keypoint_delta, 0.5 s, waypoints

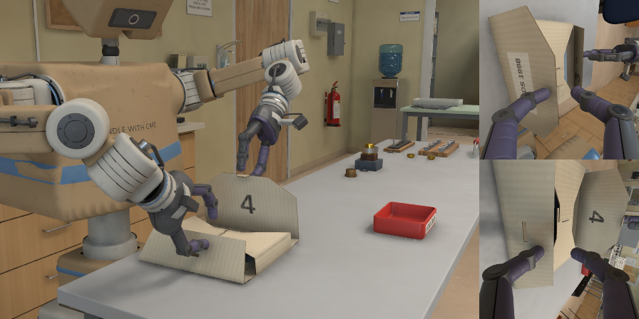R -54 263 804, 40 57 72, 28 -82 49, 33, tips 0 -27 147, 0 23 146. L 12 206 967, -34 71 -62, -34 -71 -62, 26, tips 0 23 146, 0 -19 146. Base. Camera 338, 0 19 98, 100 0 0

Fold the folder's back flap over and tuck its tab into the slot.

R499525499499504497502495502t500496501 L484547462490467483493492488t500500499i500489503 B500500500
